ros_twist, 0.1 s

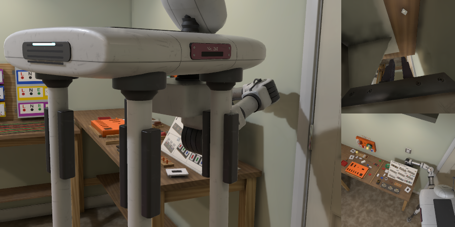R 712 209 954, -24 -44 -86, 92 -38 -7, 19. Base. Camera -620 -678 1348, 72 68 -17, 69 -72 1

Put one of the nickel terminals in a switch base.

twist: {linear: {x: 0.013, y: 0.105, z: -0.035}, angular: {x: 0.36, y: 0.30, z: 0.47}}
gripper: {position: 0.019}
cmd_vel: {linear: {x: 0.000, y: 0.000}, angular: {z: 0.00}}
